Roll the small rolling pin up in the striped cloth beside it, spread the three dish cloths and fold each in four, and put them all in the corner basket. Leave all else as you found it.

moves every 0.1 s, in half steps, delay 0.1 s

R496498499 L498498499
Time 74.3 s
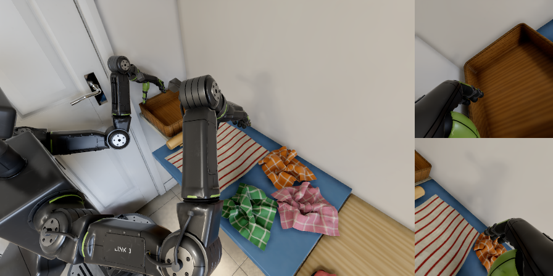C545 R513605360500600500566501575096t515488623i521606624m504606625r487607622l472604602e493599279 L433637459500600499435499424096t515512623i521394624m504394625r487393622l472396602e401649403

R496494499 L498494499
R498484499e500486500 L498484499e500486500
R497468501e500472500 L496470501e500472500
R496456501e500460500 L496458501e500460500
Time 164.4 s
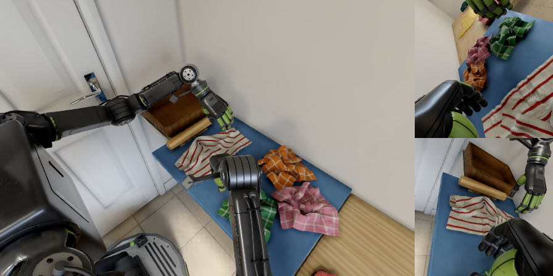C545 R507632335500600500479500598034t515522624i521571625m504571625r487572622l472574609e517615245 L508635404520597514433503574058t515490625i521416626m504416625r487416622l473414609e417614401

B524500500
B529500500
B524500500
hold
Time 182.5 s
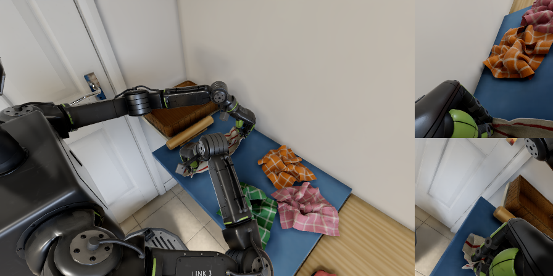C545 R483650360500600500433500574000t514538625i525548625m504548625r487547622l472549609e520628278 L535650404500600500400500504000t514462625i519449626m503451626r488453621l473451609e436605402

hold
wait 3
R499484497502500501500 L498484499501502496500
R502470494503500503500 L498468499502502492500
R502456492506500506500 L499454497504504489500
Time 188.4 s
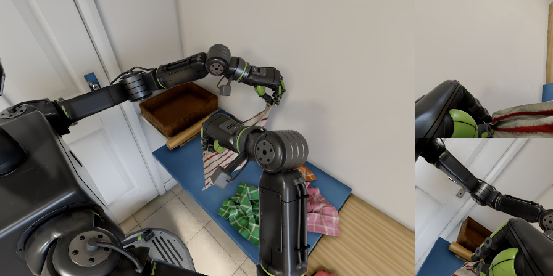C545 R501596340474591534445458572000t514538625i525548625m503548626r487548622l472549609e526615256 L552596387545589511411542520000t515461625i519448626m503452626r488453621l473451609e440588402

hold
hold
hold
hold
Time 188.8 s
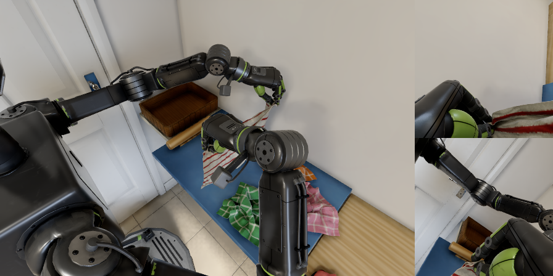C545 R501596340474591534445458572000t514538625i525548625m503548626r487548622l472549609e526615256 L552596387545589511411542520000t515461625i519448626m503452626r488453621l473451609e440588402

hold
hold
hold
hold
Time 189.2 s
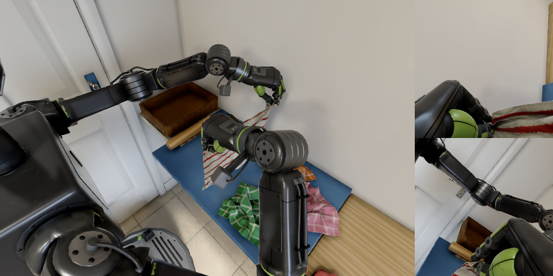C545 R501596340474591534445458572000t514538625i525548625m503548626r487548622l472549609e526615256 L552596387545589511411542520000t515461625i519448626m503452626r488453621l473451609e440588402

hold
R496512499 L500512500
R499524497 L501524498
R502536494 L501538496
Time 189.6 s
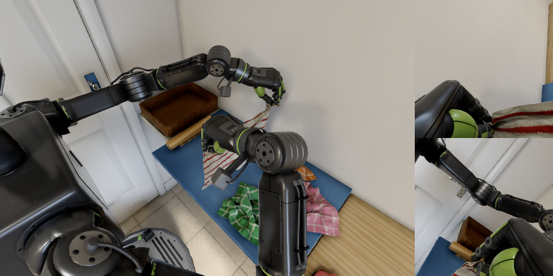C545 R501599339474591534445458572000t514538625i525548625m503548626r487548622l472549609e525616255 L553598386545589511412542520000t514461625i519448626m503452626r488453621l473451609e440590402

R504544495 L501546496
R497548501 L497548501
R491546508498500499500 L493546508501500504500
R483544513496498499500 L486544517500500506500
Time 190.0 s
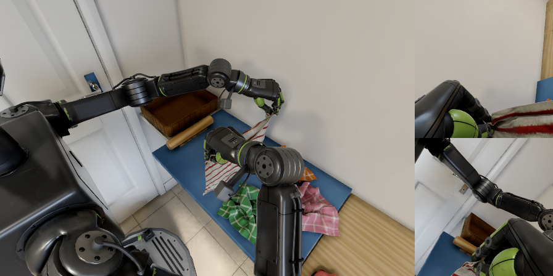C545 R502608339474591534445458572000t514538625i525548625m503548626r487548622l472549609e522621251 L553608386544589511411541520000t514461625i519448626m503452626r488453621l473451609e439595402

R479544519497496497500 L481544519499500508500
R476542524 L478542524499502510500
R473538525499498497500 L476538528499502510500
R473536527498498499500 L476536530498502508500e484508516
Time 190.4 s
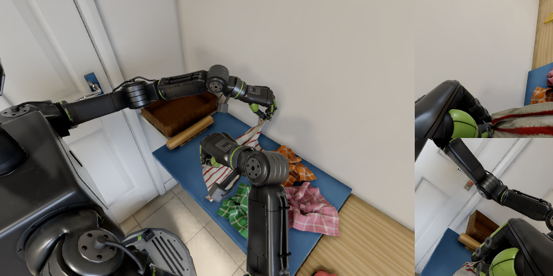C545 R498616343475591532443459571000t514538625i525548625m503548626r487548622l472549609e521624253 L549615390539592510409536521000t514461625i519448626m503452626r488453621l473451609e437598403

R473536527498498499500 L474536528498504508500
R473536527498498499500 L474536529499504510500
R471536526499498497500 L474536528499502510500
R473536527499498497500 L474536528499502508500
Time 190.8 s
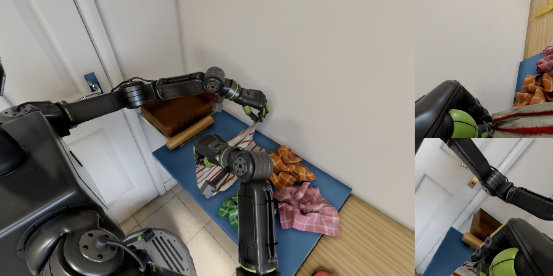C545 R493623349474592530442460571000t514538625i525548625m503548626r487548622l472549609e519628256 L545623396533594508408531522000t514461625i519448626m503452626r488453621l473451609e433600407

R473536527500496500500 L474534528498504508500
R473536527498496499500 L476534530498504508500
R470536528 L474534528497502510500
R471536526499498497500 L474534528499502510500
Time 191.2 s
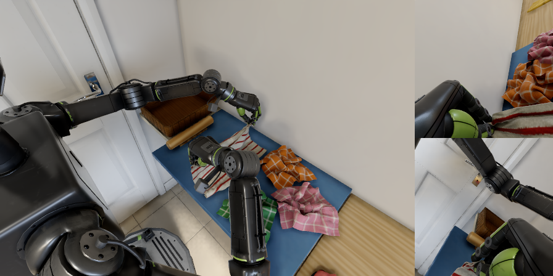C545 R488631354474592529440461570000t514538625i525548625m503548626r487548622l472549609e517632261 L540631401528596506406526524000t514461625i519448626m503452626r488453621l473451609e430603409

R473536527 L476532528499502508500
R473536527501498498500 L477532526499504508500
R473536527499498497500 L475532526499504508500
R471534526498498499500 L474532528499502508500
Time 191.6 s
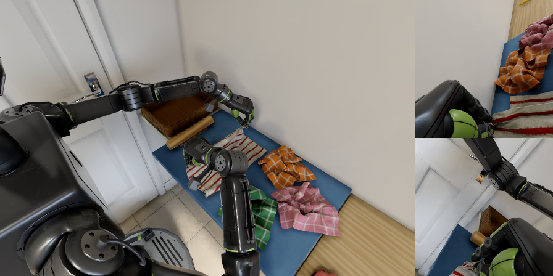C545 R483638360475593528438462569000t514538625i525548625m503548626r487548622l472549609e514636265 L535638407521598505405519526000t514461625i519448626m503452626r488453621l473451609e428605410

R470532528498498499500 L474530528499502508500
R470532528 L474528528499502508500
R472530529499500497500 L474528528499502508500
R470530528 L474528529499502508500
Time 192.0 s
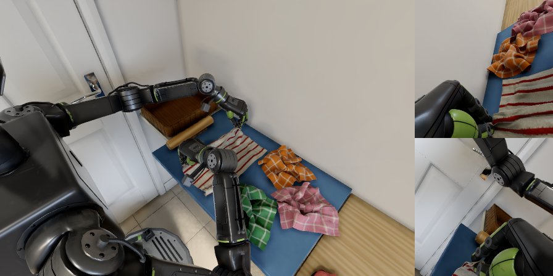C545 R477646366475593527437463569000t514538625i525548625m503548626r487548622l472549609e511640271 L529645413515599504405514527000t514461625i519448626m503452626r488453621l473451609e425607411

R470530528499500497500 L474528529501502509500
R471530526 L474528528501502509500
R473528527499500497500 L474528528501502509500
R472528529 L474528528499502508500
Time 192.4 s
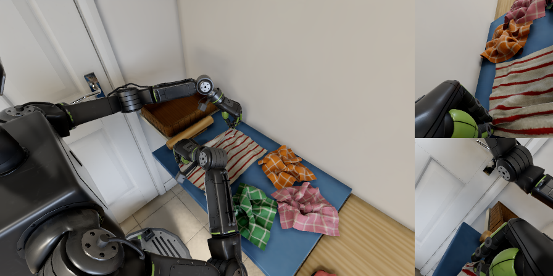C545 R472652372476594526437465569000t514538625i525548625m503548626r487548622l472549609e508643276 L524652419509600504405507529000t514461625i519448626m503452626r488453621l473451609e424609412

R470526528 L474526528500502506500
R471524526 L474520528502502507500
R473518525 L475514526
R479512521 L481508521503500503500
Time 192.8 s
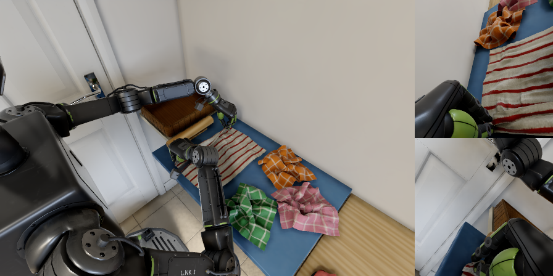C545 R465658379477594525436465569000t514538625i525548625m503548626r487548622l472549609e503646283 L518658426503600504405502530000t514461625i519448626m503452626r488453621l473451609e422610413

R484508516 L484506516501500503500
R489502507 L491502508501500503500
hold
hold
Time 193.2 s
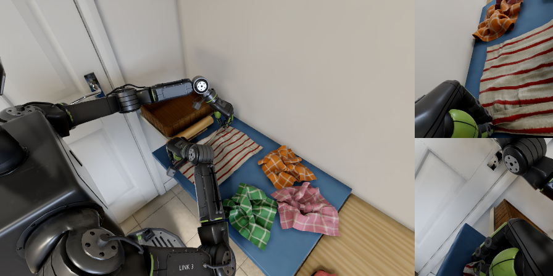C545 R463660381477594525436466569000t514538625i525548625m503548626r487548622l472549609e502646285 L515659429502600505405500530000t514461625i519448626m503452626r488453621l473451609e421610413

hold
Rt503520492i494491496m501495497r500501500l500502500 Lt503478491i501513495m501505497r500498501l499498501
R498496499t502508496i496500499m500505499r500508500l499507501 L499494497t502491496i502502499m501495499r499491501l498493501
R498494499t501493500i498513501m501511499r499517500l499518501 L498492499t500507499i501488501m501485501r500484501l499483501
R499494497t503488500i499518500m501514500r500514500l500519500 Lt500513499i499485500m500480501r500482500l500481500
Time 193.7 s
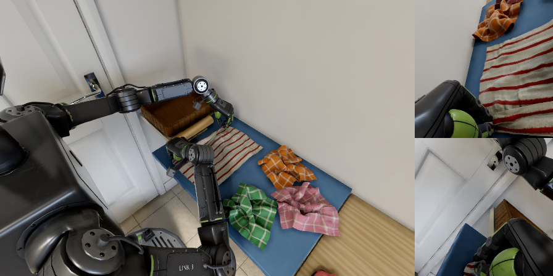C545 R463659381477594525436465569000t512539624i522550625m504552625r487552622l472553610e502646285 L515659428502600505405500530000t515460624i522447626m504449625r487448622l471447610e421610413

R501494498t503486501i499517499m501516500r501508499l501513499 L498494499t500516500i499481500m500486500e501490503
R501494498t500492501i499510500m500510501r501507500l501506499 L498492499t500509500i500492499m500494499l501494499
R500494500i500503500m500504500r500505500 Li500499499
R498494499
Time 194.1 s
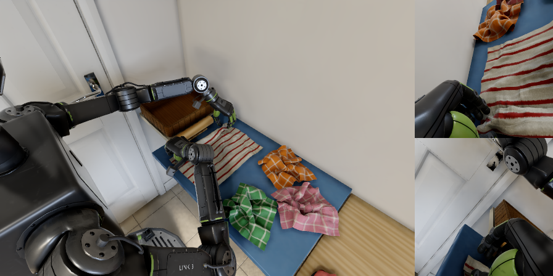C545 R463659381477594525436465569026t515526624i521568625m504567625r488564621l472569609e502646285 L515658429502600505405500530028t515474624i521430626m504432626r487433622l472431610e421608414

Rt500501500i500499500
hold
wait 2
L497496497
R501498496 L499496497
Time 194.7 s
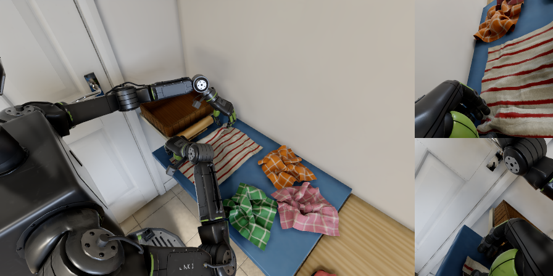C545 R463658381477594526436465569026t515526625i521567625m504568625r487568622l472570609e502646285 L515658429502600505405500530027t515474624i521433625m504433625r487433622l472430609e421608414

hold
hold
hold
R501482496t500496500i500504500m500504500r500504500l500504500 L497484497t500512500i500487500m500487500r500489500l500487500
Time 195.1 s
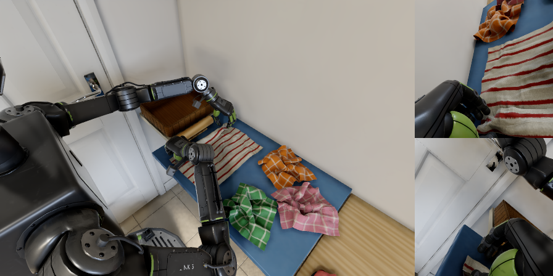C545 R463658381477594526436465569026t515526625i521567625m504568625r487568622l472570609e502646285 L515658429502600505405500530027t515474624i521433625m504433625r487433622l472430609e421608414

R502464494 L497470497t500517500i500482500m500483500r500482500l500484500
R505446491 L495456496m500485500l501487500
R508440488498500499500 L493448496t500508500
R520446477497502497500 L483454495500506500500l500497500
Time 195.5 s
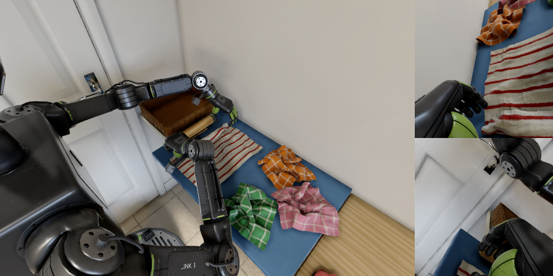C545 R464652380477594526436465569033t515523625i521571625m504571625r487571622l472574609e505644286 L515652428502600505405500530057t515489624i521417625m504417625r487417622l472415609e420607415

R532462466495502496500 L470468490497512501500
R541476456493504496500 L458480487497518501500
R546480454492504493500 L452486487497520501500
R547480452492502493500 L448490485497522501500
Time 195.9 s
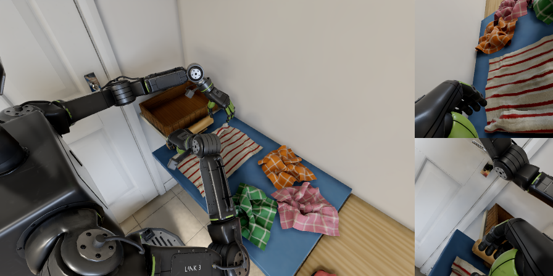C545 R472643373480596522437470572034t515522625i521571625m504572625r487572622l472574609e512638281 L508645426502600504408500540062t515492624i521415625m504415625r487415622l472412609e413605419

R546482454492502493500 L448490485497522503500
R546482454492504493500 L450490486497522503500
R547482452494504494500 L450488486497522501500
R547482452494502494500 L448490485497522501500
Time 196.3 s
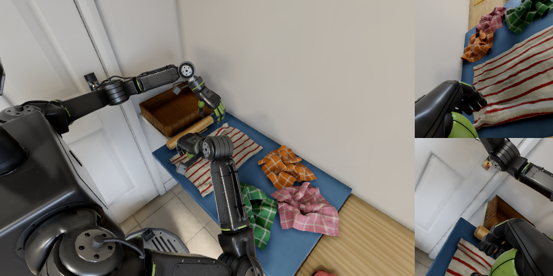C545 R481640364485597517437477575034t515522625i521571625m504572625r487572622l472574609e516634275 L499643424501600502415500552062t515492624i521415625m504415625r487415622l472412609e407606421

R544482453492502493500 L448490485497522501500
R546482454492504493500 L450492486497520503500e470496509
R546482454491504495500 L450494486497520503500
R543484457491502495500 L452498485497516501500
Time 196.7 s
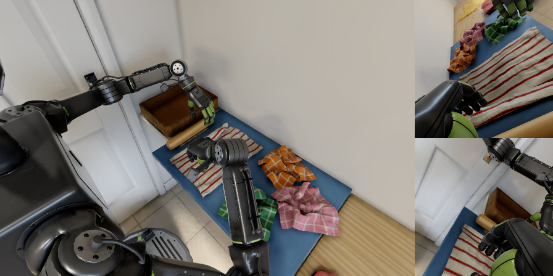C545 R492636354490599513438484577034t515522625i521571625m504572625r487572622l472574609e520628267 L488642421501600501424500565062t515492624i521415625m504415625r487415622l472412609e400607424

R537484462494502494500 L454504485498512499500
R524486472496502494500 L453506496500508500500
R484494503499500497500 L484496503499500497500 B500500500
R467496517
